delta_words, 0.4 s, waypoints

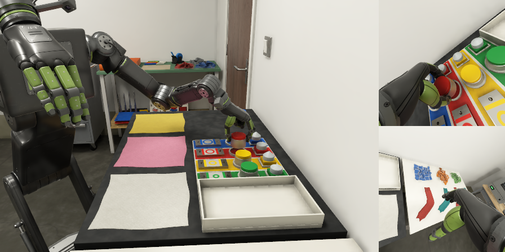R -220 144 439, 0 100 0, 77 0 -64, 96, tips 15 -12 123, 21 106 124, 4 106 125, -13 107 122, -28 104 102. L 171 421 888, 2 100 1, -100 2 -4, 49, tips 16 -14 124, 24 -78 125, 7 -77 125, -10 -43 56, -22 -42 51. Base. Camera 494, -1 38 92, 100 2 0

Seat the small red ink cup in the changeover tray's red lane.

R away 1 tipaway 0 L down 15 tipaway 0 close 15t501478496i499512498m500512497r500500500l500500500 B500500500
